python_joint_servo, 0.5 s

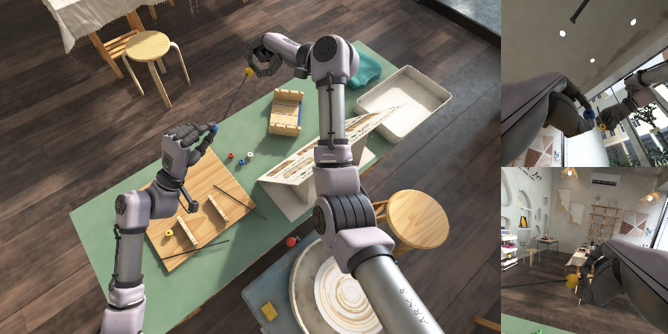R joints 53 -8 67 48 -70 -17, 723 -1 352, 7 67 -74, 76 44 47, 0, tips 15 40 108, 21 52 109, 5 44 67, -12 42 59, -27 39 54. L joints 2 8 110 134 -32 -98, 541 94 338, 75 -66 0, -11 -11 -99, 9, tips 14 -28 124, 21 -59 126, 5 -45 62, -12 -43 56, -28 -40 51. Torso joints 555. Base. Head 0 65. Camera 221 0 806, 43 0 -90, 0 -100 0
right.servo_j([0.922, -0.147, 1.172, 0.839, -1.226, -0.303])
right.gripper.move(0.000)
right.move_thumb(0.015, 0.040, 0.108)
right.move_index(0.021, 0.052, 0.109)
right.move_middle(0.005, 0.044, 0.067)
right.move_ring(-0.012, 0.042, 0.059)
right.move_little(-0.027, 0.039, 0.054)
left.servo_j([0.026, 0.138, 1.920, 2.333, -0.551, -1.718])
left.gripper.move(0.009)
left.move_thumb(0.014, -0.028, 0.124)
left.move_index(0.021, -0.059, 0.126)
left.move_middle(0.005, -0.045, 0.062)
left.move_ring(-0.012, -0.043, 0.056)
left.move_little(-0.028, -0.040, 0.051)
torso.move(0.555)
base.move(0.000, 0.000, 0.000)
head.move(0.000, 1.128)

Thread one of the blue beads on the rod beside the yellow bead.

right.servo_j([0.922, -0.147, 1.172, 0.838, -1.226, -0.303])
right.move_thumb(0.017, 0.043, 0.107)
right.move_index(0.021, 0.048, 0.107)
right.move_ring(-0.012, 0.042, 0.058)
left.servo_j([-0.001, 0.140, 1.959, 2.445, -0.535, -1.811])
left.gripper.move(0.000)
left.move_thumb(0.017, -0.040, 0.122)
left.move_index(0.020, -0.047, 0.122)
left.move_middle(0.005, -0.045, 0.063)
left.move_little(-0.027, -0.040, 0.051)
